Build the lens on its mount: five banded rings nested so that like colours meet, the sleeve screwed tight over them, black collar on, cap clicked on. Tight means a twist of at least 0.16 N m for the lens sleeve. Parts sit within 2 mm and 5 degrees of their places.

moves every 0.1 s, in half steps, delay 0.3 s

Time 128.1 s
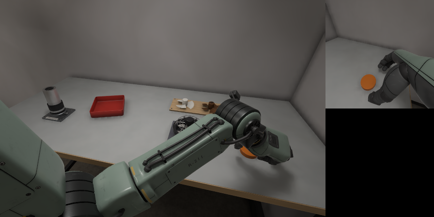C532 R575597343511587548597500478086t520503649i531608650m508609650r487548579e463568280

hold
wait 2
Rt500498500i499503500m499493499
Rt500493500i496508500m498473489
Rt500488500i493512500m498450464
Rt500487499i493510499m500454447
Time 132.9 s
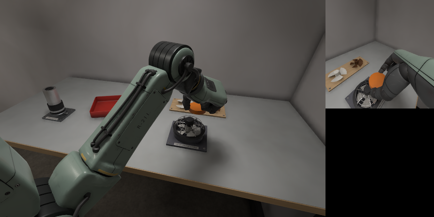C532 R524569367492587549598499518035t520517649i519588650m508554576r487552568e450570277

R398488531501476502500
R396492530501476502500
R396496530502476504500
R396500532502476504500
R396500532501478502500
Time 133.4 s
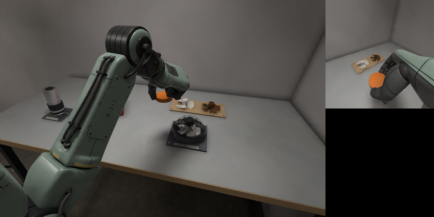C532 R496563375482587546592499538035t520517649i519588650m508554576r487552568e446570275

R396502532501478502500
R396504532499476503500
R396504530499474503500
R396504532501474502500
R396504532501476502500
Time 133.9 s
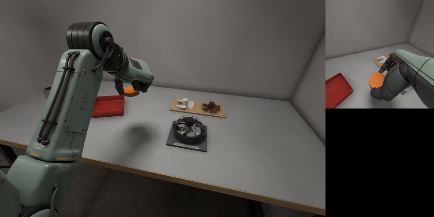C532 R467564383473587541582499557035t520517649i519588650m508554576r487552568e445570274

R396506532501478502500
R394506533501480502500
R394506533501482502500
R396506530501480502500
R396506530501480502500
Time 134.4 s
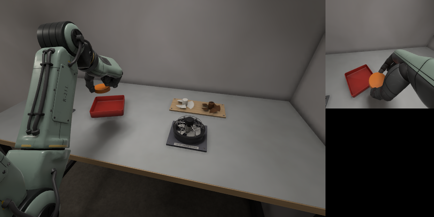C532 R441565390465587534570500572035t520517649i519588650m508554576r487552568e444570278

R394508533501480502500
R396508532501480502500
R404508529501482502500
R414506527501484502500
R435504520501486502500
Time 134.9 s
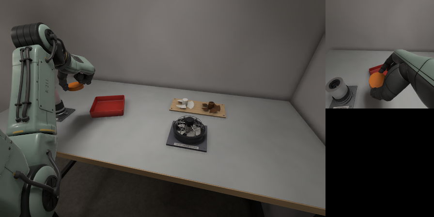C532 R411567398459587527556500583035t520517649i519588650m508554576r487552568e439568287

R458504513501490502500
R477502507
R488500503501498502500
R494500500
R498500501
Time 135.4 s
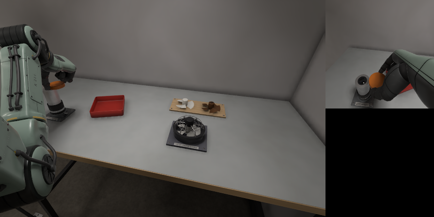C532 R390569404456587521543500590035t520517649i519588650m508554576r487552568e433566296

hold
hold
R480504510
R462508518502500499500
R455508521
R458510519502500499500
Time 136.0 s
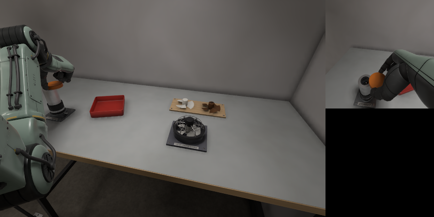C532 R389568405455587521543500590035t520517649i519588650m508554576r487552568e433566296

R470512512
R487516505
R496514502
R500514500
R500514500
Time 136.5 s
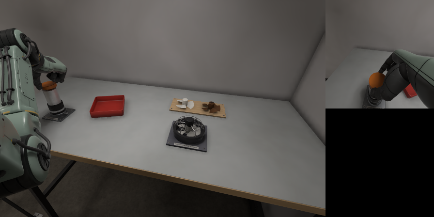C532 R379571410456587522543499590035t520517649i519588650m508554576r487552568e429565300

R500512500
R500508500
hold
hold
hold
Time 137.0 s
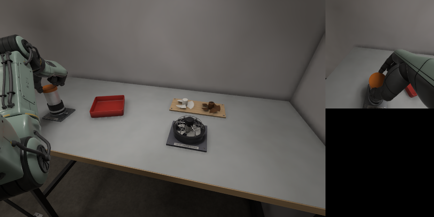C532 R378575410455587522543499590035t520517649i519588650m508554576r487552568e429565299

R500504500
R500508500
R502512499
R500514500
R500516500
R500518500
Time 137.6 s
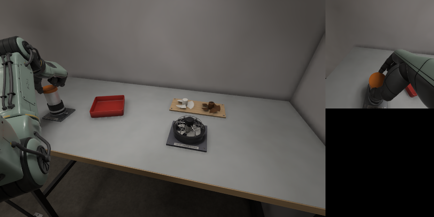C532 R378576410455586523543499590035t520517649i519588650m508554576r487552568e430565298

R500518500499500498500
hold
R498510501
R499502503
R499498503
